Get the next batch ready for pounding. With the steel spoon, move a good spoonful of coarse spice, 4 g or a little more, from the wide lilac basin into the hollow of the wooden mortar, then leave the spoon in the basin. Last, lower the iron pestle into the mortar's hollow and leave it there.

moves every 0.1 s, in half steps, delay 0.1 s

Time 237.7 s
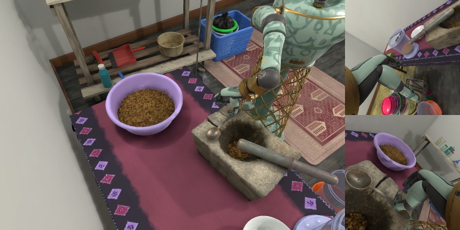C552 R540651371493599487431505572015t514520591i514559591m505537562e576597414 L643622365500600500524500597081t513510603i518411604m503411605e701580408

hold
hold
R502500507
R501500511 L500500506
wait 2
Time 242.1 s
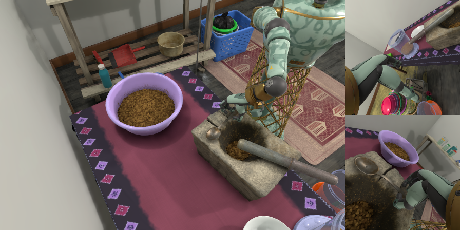C552 R545656368493599485429505570010t515524591i515556591m505537562e579600412 L643622365500600500524500597081t513510603i518411604m503411605e701580408

Ri500495500
Rt500501500i501495500
Rt500502500i501495500
Rt500503500i501495500
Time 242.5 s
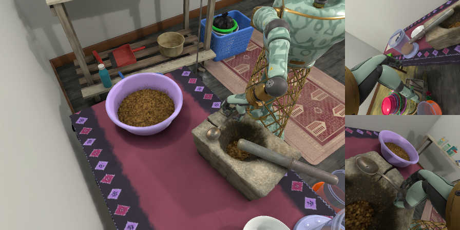C552 R545656368493599485429505570005t515526591i515550592m505537562e580600412 L643622365500600500524500597081t513510603i518411604m503411605e701580408

Rt500503500i501495500
Rt500503500i501495500
Rt500504497i500495497
Rt501510494i501491493m500500497
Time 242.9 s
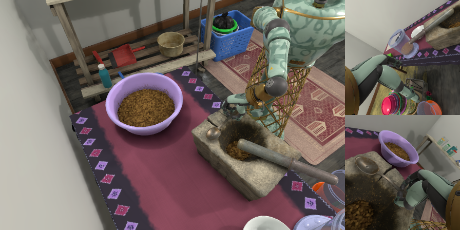C552 R545656368493599485429505570001t515527591i516546593m505537562e580600412 L643622365500600500524500597081t513510603i518411604m503411605e701580408

hold
Rt501506497i501495497
Rt500502499i500498499m500500497
Rt500501499i500499500m499496501
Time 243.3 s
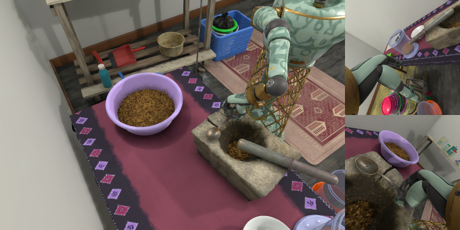C552 R546656368493599485429505570000t515528590i516545591m505537559e580600412 L643622365500600500524500597081t513510603i518411604m503411605e701580408

Rm499500506
Rm500502507
Rm500502508
Rm500503508
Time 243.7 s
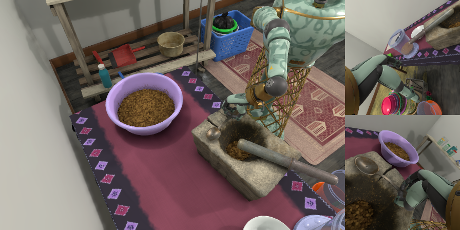C552 R545656368493599485429505570000t515528590i516545591m505536564e579600412 L643622365500600500524500597081t513510603i518411604m503411605e701580408

Rm500502507
Rm500501506
Rm500500505
hold
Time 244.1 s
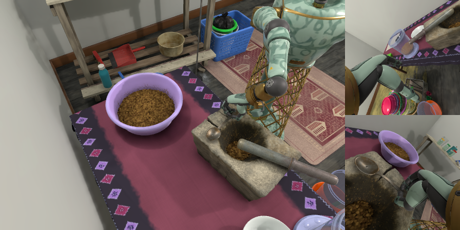C552 R545656368493599485429505570001t515528590i516545591m505538572e579600412 L643622365500600500524500597081t513510603i518411604m503411605e701580408

hold
Rm500494499
Rm500494499
Rm500494500
Rm500497502
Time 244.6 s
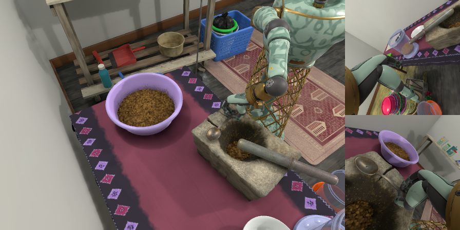C552 R545656368493599485429505570000t515528590i516545591m505533575e579600412 L643622365500600500524500597081t513510603i518411604m503411605e701580408

Rm500498503
Rm500499504
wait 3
Rm500500504
hold
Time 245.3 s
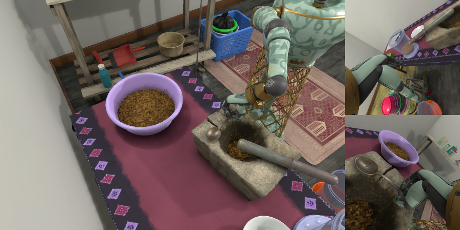C552 R545656368493599485429505570000t515528590i516545591m505530580e579600412 L643622365500600500524500597081t513510603i518411604m503411605e701580408

Rm500500504
Rm499501504
Rm499502505
Rm499502505
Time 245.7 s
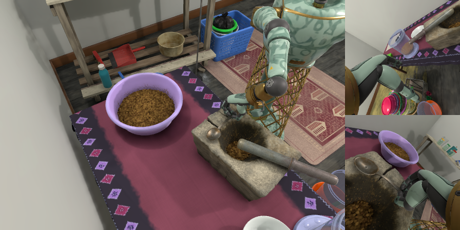C552 R545656368493599485429505570000t515528590i516545591m504530584e579600412 L643622365500600500524500597081t513510603i518411604m503411605e701580408

hold
hold
hold
R498498506
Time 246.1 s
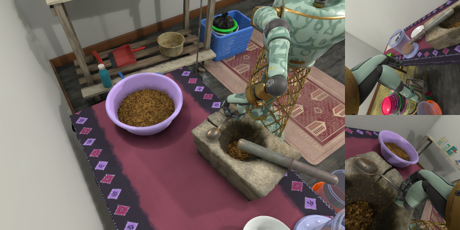C552 R545655368493599485429505570000t515528590i516545592m504530586e579600412 L643622365500600500524500597081t513510603i518411604m503411605e701580408

R496492507
R495486509m501500500
R497482510m501501499
R497482510
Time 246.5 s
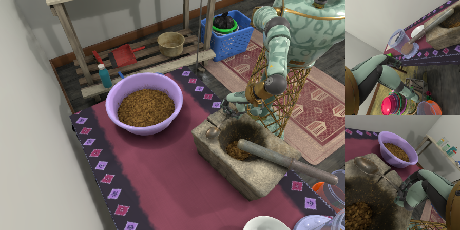C552 R545654369493599486429505570000t515528590i516546592m504530587e579599412 L643622365500600500524500597081t513510603i518411604m503411605e701580408

R497486510m501501499
R499492507m501501500
R500496506m500501501
hold
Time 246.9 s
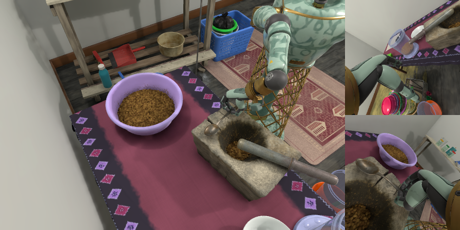C552 R544651369493599485429505570000t515528590i516546592m506531585e579597413 L643622365500600500524500597081t513510603i518411604m503411605e701580408

hold
R490482515503494500500
R475462529507488498500
R459458542510482495500
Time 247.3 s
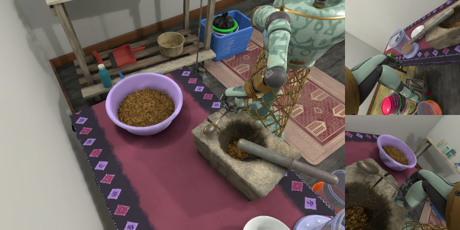C552 R542648371494599487427504568000t516528590i516546592m505531586e579595414 L643622365500600500524500597081t513510603i518411604m503411605e701580408

R446462551514476493500
R438474558518472494500
R433488561518470494500
R430496561518470497500
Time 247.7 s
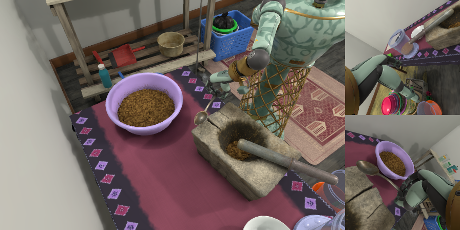C552 R530641382500600498416501554000t515528590i516546592m505531586e574585421 L643622365500600500524500597081t513510603i518411604m503411605e701580408

R428500560518470497500
R428504560520468498500e455494528
R428506560520468498500
R425508560520470501500
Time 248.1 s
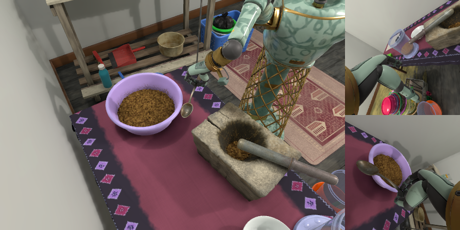C552 R516641394502599510406498535000t515528590i516546592m505531586e565581428 L643622365500600500524500597081t513510603i518411604m503411605e701580408

R421510559520470501500
R422510557519468503500
R421510556520468504500
R419512555519470506500
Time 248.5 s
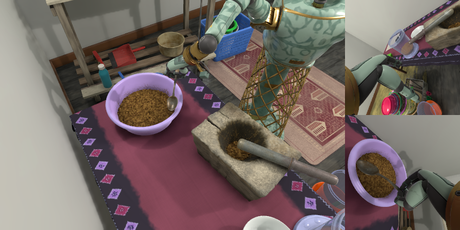C552 R496644408497596527400495508000t515528590i516546592m505531586e556581435 L642622365500600500524500597081t513510603i518411604m503411605e701580408

R419512552518470507500
R420512550518470507500e456530523
R420516548519470508500e455538525
R420520545518470510500
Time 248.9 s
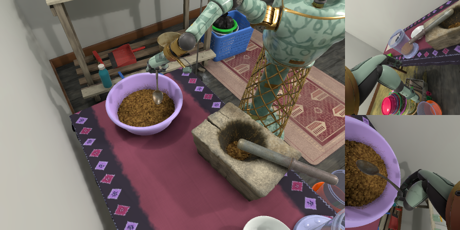C552 R477647420486591539402492484000t515528590i516546592m505532586e547586440 L642622365500600500524500597081t513510603i518411604m503411605e701581408

R422522542516472509500
R436522535513476509500
R453520528509482508500
R477510515503490505500
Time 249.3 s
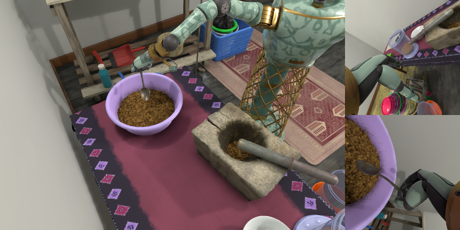C552 R461652429473585545407491463000t515528590i516546592m505532586e539595445 L642622365500600500524500597081t513510603i518411604m503411605e701581408

R496500505
hold
hold
hold
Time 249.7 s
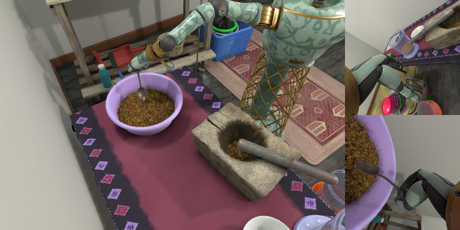C552 R458653429471584545409489461000t515528590i516546592m505532586e537598446 L642622365500600500524500597081t513510603i518411604m503411605e702581408

R503500503500500500500
R505508504
R507524504498502499500
R510536501495504496500
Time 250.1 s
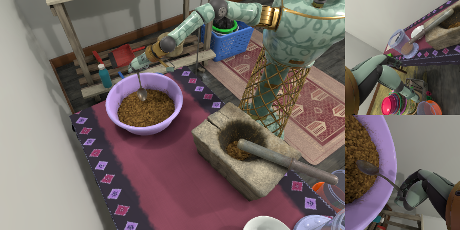C552 R458655430471584545409489461000t515528590i516546592m505532586e537598446 L642622365500600500524500597081t513510603i518411604m503411605e701581408

R511542493494502495500
R510542488493500496500
R510538485491500498500
R510532485488500498500
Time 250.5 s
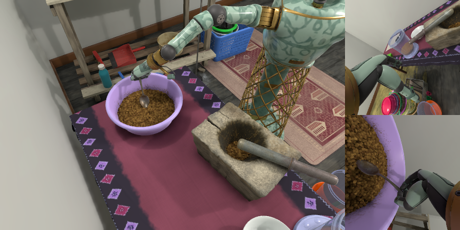C552 R460664427474587542408491463000t515528590i516546592m505532586e536603444 L642622365500600500524500597081t513510603i518411604m503411605e701581408

R509530487484500497500m499499500
R508528488481500494500
R509526489478500495500m500499500
R509526489475500495500
